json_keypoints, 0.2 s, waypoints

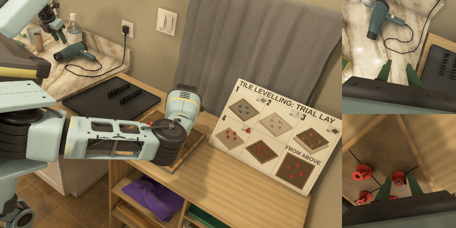R 595 -290 48, 0 0 -100, -19 -98 0, 44. L 540 446 217, 41 11 -90, 26 -97 0, 40. Base. Camera -92 -742 752, 66 48 -59, 66 -74 13
{"right": {"points": [595.1, -290.0, 168.2, 601.2, -258.6, 48.2, 589.0, -321.1, 48.2]}, "left": {"points": [490.0, 432.5, 325.5, 547.2, 417.0, 217.0, 531.8, 474.7, 217.1]}, "base": [0.0, 0.0, 0.000]}

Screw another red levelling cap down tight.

{"right": {"points": [593.8, -290.1, 168.2, 584.4, -259.5, 48.2, 603.0, -320.5, 48.2]}}
